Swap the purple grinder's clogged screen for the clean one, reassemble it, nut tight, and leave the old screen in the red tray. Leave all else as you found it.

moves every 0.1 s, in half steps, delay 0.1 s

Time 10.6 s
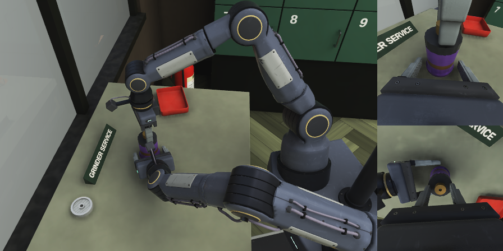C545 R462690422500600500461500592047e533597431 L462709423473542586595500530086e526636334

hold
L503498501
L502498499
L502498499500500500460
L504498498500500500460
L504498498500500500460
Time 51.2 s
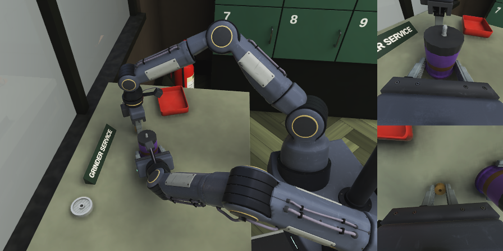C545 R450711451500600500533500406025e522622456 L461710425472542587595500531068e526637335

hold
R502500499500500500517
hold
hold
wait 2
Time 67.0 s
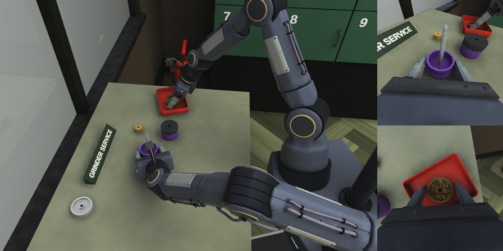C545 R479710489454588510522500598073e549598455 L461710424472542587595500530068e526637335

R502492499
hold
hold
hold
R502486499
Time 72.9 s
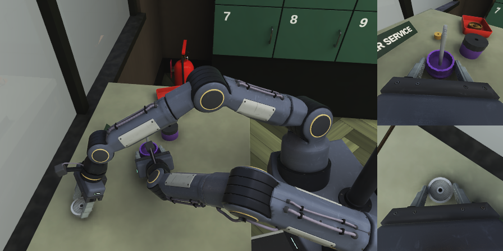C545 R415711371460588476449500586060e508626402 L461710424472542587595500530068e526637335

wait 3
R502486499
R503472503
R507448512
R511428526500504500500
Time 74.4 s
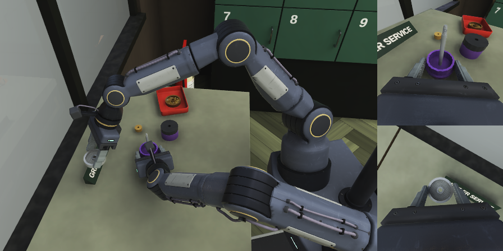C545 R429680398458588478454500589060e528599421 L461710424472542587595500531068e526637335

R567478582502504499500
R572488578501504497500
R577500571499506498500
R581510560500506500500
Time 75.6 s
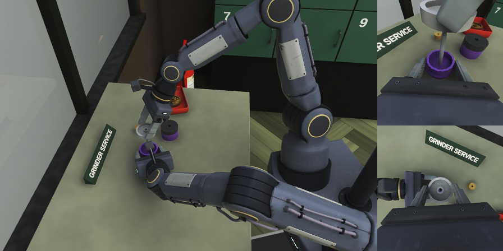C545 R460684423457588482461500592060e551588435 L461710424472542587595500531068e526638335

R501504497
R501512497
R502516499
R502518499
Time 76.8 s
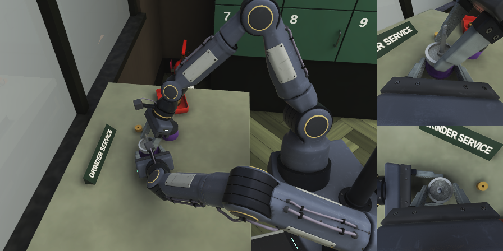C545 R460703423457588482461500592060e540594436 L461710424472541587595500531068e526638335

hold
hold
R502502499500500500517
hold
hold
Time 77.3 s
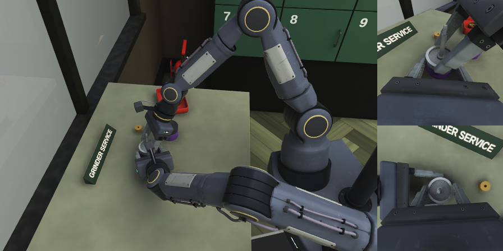C545 R460704423457588482461500592063e539595437 L461710424472542587595500531068e526638335

hold
hold
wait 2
R502484499
R504470500
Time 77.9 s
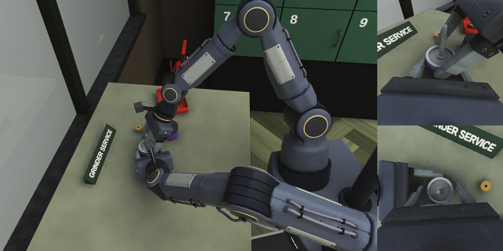C545 R460704423457588482461500592077e540594436 L461710424472541587595500531068e526638335

R510454509500502500500
R520448522500506500507
R539464548500512500500 L504504498
R558486573501516497500
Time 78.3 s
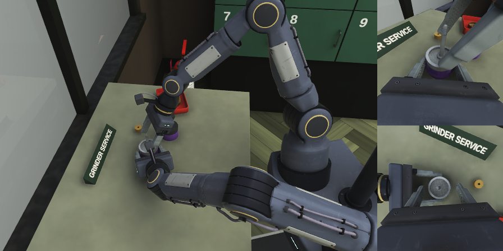C545 R463695426456588483464500593077e548590437 L461710424472541587595500531068e526638335

R564504581501516497500
R559510574501514497500
R544510555499512498500
R527506532
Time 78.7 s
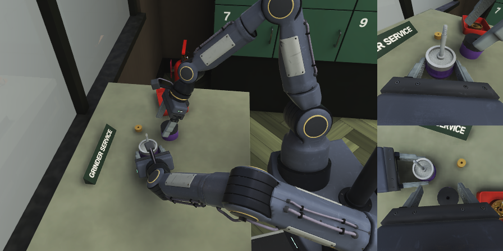C545 R475696442456589488474500597084e556588441 L461710424472541587595500531068e526638335

R513502514
hold
R502498499502502499500
hold
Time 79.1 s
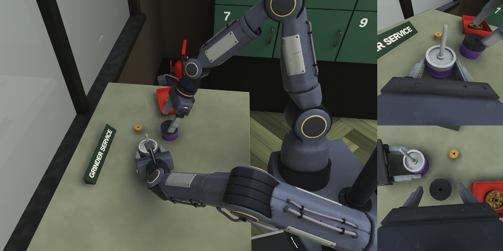C545 R477697445456589489476501597084e557588442 L461710424472541587595500531068e526638335

hold
R504508498
R504518498
R502534499
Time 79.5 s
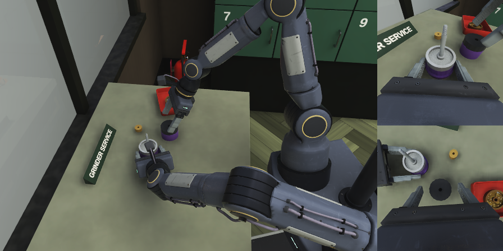C545 R477698445456589490477500597084e556589442 L461710424472541587595500531068e526638335

R502542499
R502542499
R501536497
R501526497
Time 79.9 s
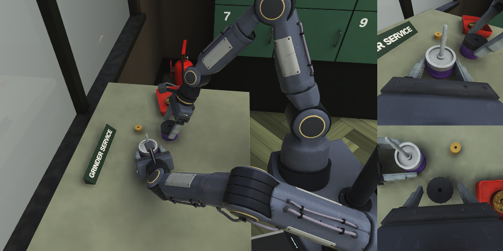C545 R477706445456589490477500597084e550592444 L461710424472541587595500531068e526637335

R504516498
R504508498
hold
hold
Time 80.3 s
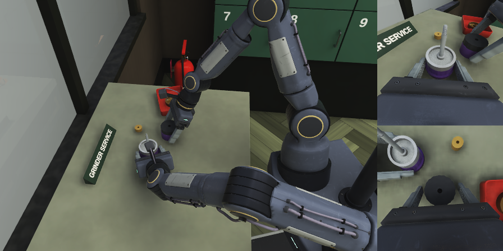C545 R477710445456589490477500597084e548593446 L461710424472541587595500531068e526638335

R502498499501500502460
R502498499501500502460
R502498499500500500460
R502498499500500500460
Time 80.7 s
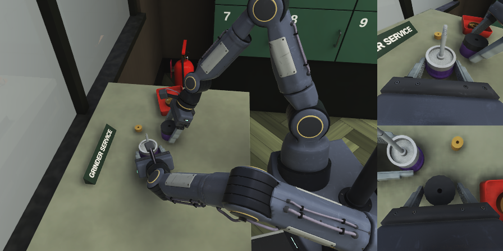C545 R477710445456589490477500597067e548593446 L461710424472542587595500531068e526638335

R502498499500500500460
R502498499500500500490
R502498499500500500490
R501498497500500500490
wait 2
R504498498
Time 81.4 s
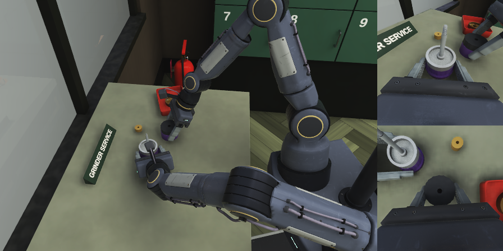C545 R477710445456589490477500597061e548593446 L461710424472542587595500531068e526638335

hold
hold
R502498499
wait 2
R502486499500498500500
R501470497
R497444493500494500500
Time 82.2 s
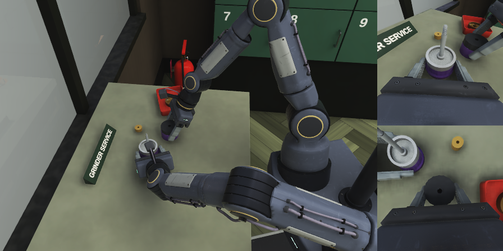C545 R477708445456589489476500597061e550592445 L461710424472542587595500531068e526637335

R494424485500492500500e544476485
R482412473501490502500
R470410457500490500500
R459422442500490500500
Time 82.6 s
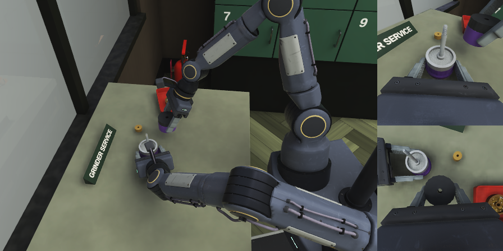C545 R474693441456589487470500596061e558588441 L461710424472542587595500531068e526638335

R452436432500490500500
R449456429500490500500
R454476435500492500500
R468496453499494503500
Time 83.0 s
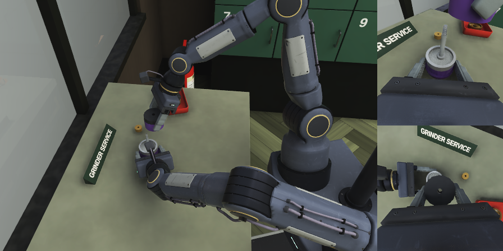C545 R464682427458589484464500593061e554588437 L461710424472542587595500531068e526637335

R486510473499496503500
R499510492
R501504497
R502498499
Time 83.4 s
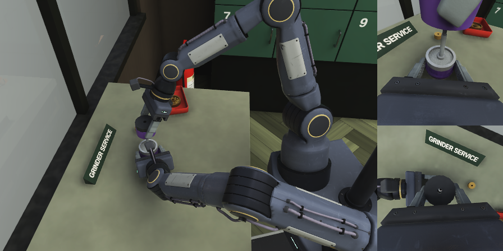C545 R460683423458589482462500592061e551588436 L461710424472542587595500531068e526637335

hold
R502498499
R502504499
R501512497
R501516497
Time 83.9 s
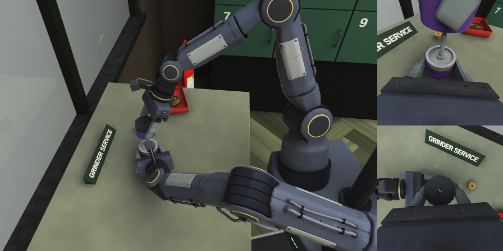C545 R460684423458589482462500592061e550589435 L461710424472542587595500531068e526637335

R502520499
R504534498
R504546498
R502548499
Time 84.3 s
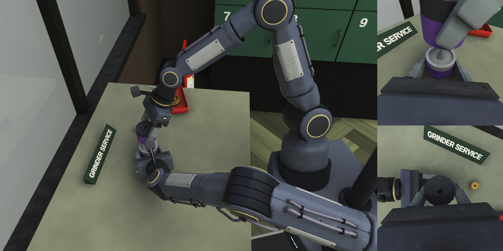C545 R460692423458589482462500592061e547590435 L461710424472542587595500531068e526637335

R502546499
R502534499
R502520499
R504508498
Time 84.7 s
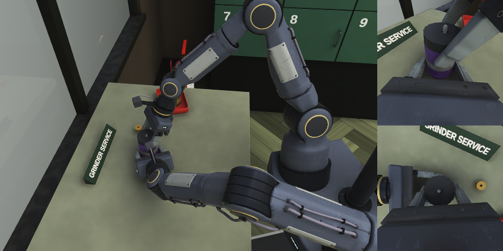C545 R460699423458589482462500592061e542593436 L461710424472542587595500531068e526637335

hold
hold
R501500497500500500515
hold
hold
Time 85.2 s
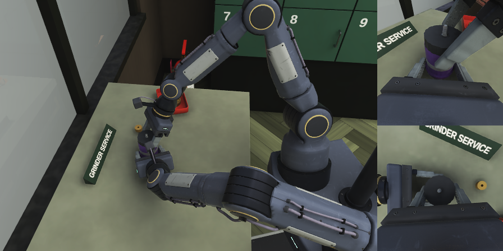C545 R460700423458589483462500592061e542593436 L461710424472542587595500531068e526637335

hold
hold
hold
hold
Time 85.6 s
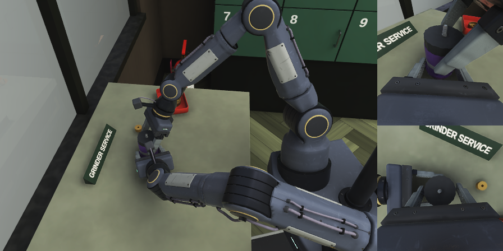C545 R460700422458589483462500592076e541593436 L461710424472542587595500531068e526637335

hold
R502486499
R502472499500498500500
R504458498502490499500
R504452498501480497500
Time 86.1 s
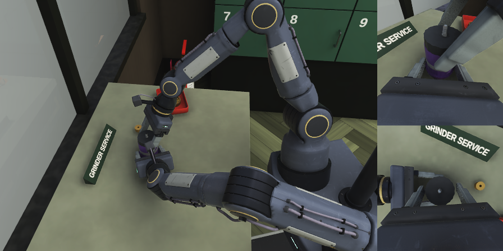C545 R460695422459589482459500591076e544592436 L461710424472542587595500531068e526637335

R503456501504456494500
R503462503507434490500
R501470513509416490500
R497476523511406491472
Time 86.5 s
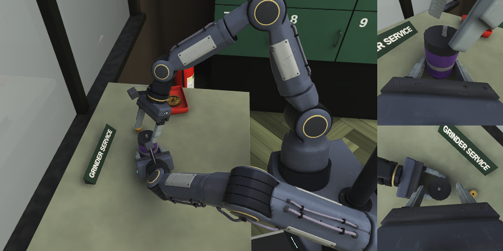C545 R460687424474592471425500566076e543593440 L461710424472542587595500531068e526637335

R494490531512404493500
R492500536514402496500
R491508539514400498500
R492514541515402500500
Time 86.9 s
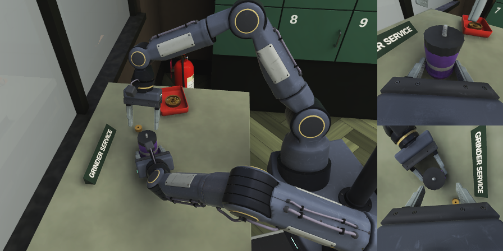C545 R458687431499596471400499501061e532602443 L461710424472542587595500531068e526637335

R491518539516404502500e453548508
R488520538516404506500
R487522539513402510500
R486524537511402510500
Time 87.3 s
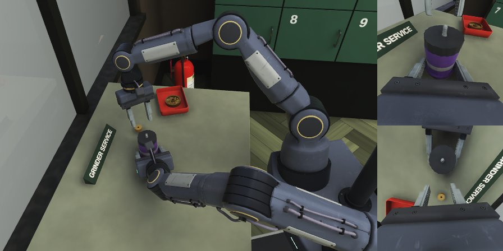C545 R455691440511598485423499436048e524610444 L461710424472542587595500531068e526637335

R486528537509402511500
R484528533508402514500
R485528531505404515500
R487528525504410514500
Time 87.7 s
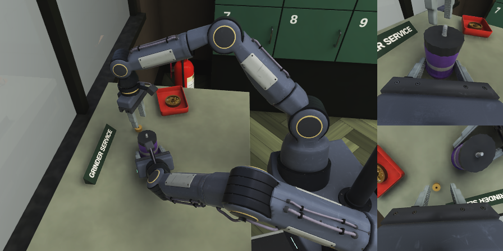C545 R452697447508600498482499402048e522614446 L461710424472542587595500531068e526637335

R489526520501422513500
R492520512500438509500
R497516508499456507500
R499510503500474504500
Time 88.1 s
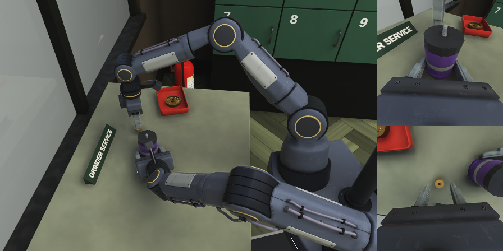C545 R450703451501600500528500404048e523615450 L461710424472542587595500531068e526637335

R500502500499488503500
hold
hold
hold
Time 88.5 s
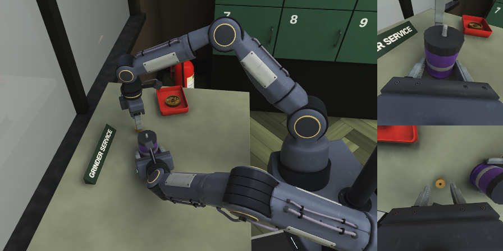C545 R450703451500600500533500406048e523616450 L461710424472542587595500531068e526637335

R504508498
R504518498
R504528498
R502530499
R502528499
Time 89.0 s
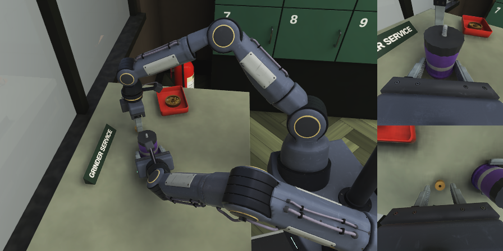C545 R450707451500600500533500406048e522617451 L461710424472542587595500531068e526637335

R502520499
R502508499
hold
hold
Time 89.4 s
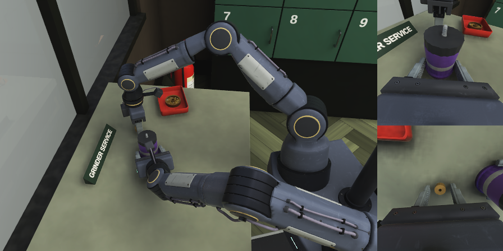C545 R450711451500600500533500406048e521619451 L461710424472542587595500531068e526637335

R501498497500500500460
R501498497500500500460
R502498499500500500460
hold
R502498499500500500460
R504498498500500500468
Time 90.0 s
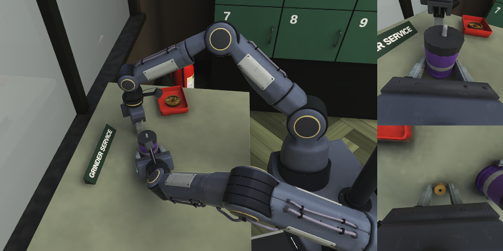C545 R450711451500600500533500406026e521619451 L461710424472542587595500531068e526637335

hold
hold
hold
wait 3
R501494497501492502500
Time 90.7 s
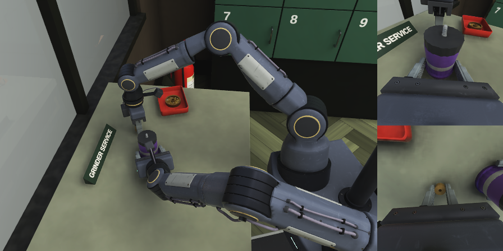C545 R450711451500600499533499406025e521619451 L461710424472542587595500530068e526637335

R501488497501482502500
R501478497500466500500
R503470497502450499500
R507460490500430500500e512494512
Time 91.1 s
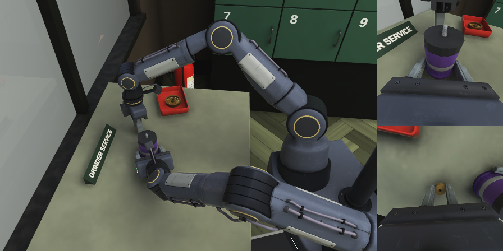C545 R450708450500600500554500416025e522618451 L461710424472542587595500530068e526637335

R512456482500416500500e515490513
R513454475500408500500e515488509
R513454470500402500500
R514456468500400500500
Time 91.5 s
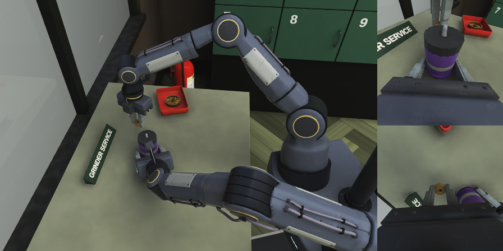C545 R452699446500600500594500465025e526615454 L461710424472542587595500531068e526637335

R516458467500400500500
R517460464500402500500
R519462463500402500500
R520462461500400500500
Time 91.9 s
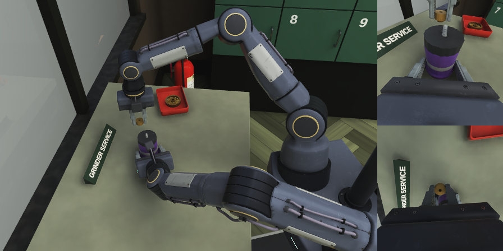C545 R455691439500600500593500536025e529611454 L461710424472542587595500530068e526637335

R518464461500402500500
R519466459500400500500
R519470459500402500500e505500507
R521474458500404500500e503502507
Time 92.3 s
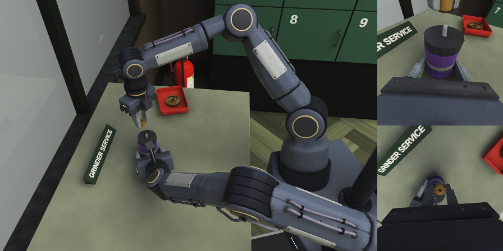C545 R458684431500600500547500588025e532610455 L461710424472542587595500531068e526637335

R521480458500408500500
R517494464500420500500
R511508475500438500500
R507514486500458500500
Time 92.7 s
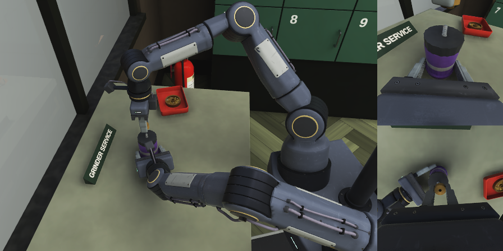C545 R461683424500600500491500600025e532610456 L461710424472542587595500531068e526637335

R504510494500474500500
R504504498500488500500
R502500499500496500500
hold
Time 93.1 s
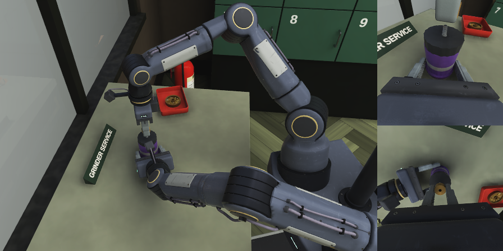C545 R462685423500600500479500598025e531611456 L461710424472542587595500531068e526637335

hold
R504504498
R504510498
R504514500
R502512499
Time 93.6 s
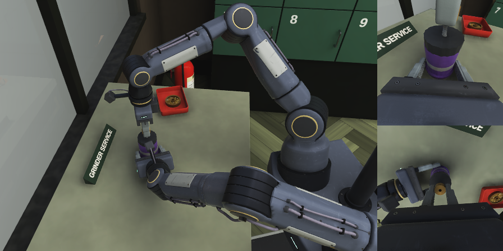C545 R462686423500600500479500598025e531611456 L461710424472542587595500530068e526637335

R502512499
R502512499
hold
R504502498
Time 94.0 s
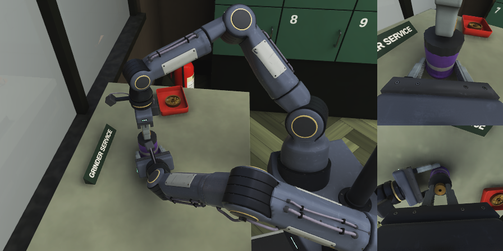C545 R462689423500600500479500598025e531612457 L461710424472542587595500530068e526637335

hold
hold
R504502498500542500500
R504502498500586500500
R504502498500608500500
